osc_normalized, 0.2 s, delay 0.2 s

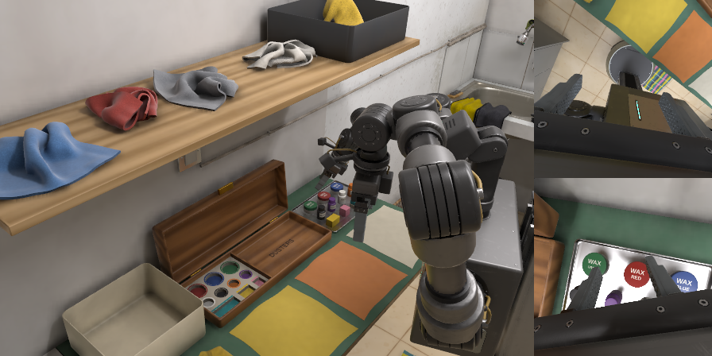R 526 -520 96, 47 3 -88, 5 -100 0, 62. L 270 164 455, 0 0 -100, 3 -100 0, 110. Base. Camera 163 1023 1060, 30 -80 -52, -94 -35 0

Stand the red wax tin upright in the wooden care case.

[-0.050, -0.046, 0.000, 0.000, 0.001, -0.011, -0.13, 0.009, -0.013, 0.001, 0.000, 0.000, -0.014, -1.00, 0.000, 0.000, 0.013]
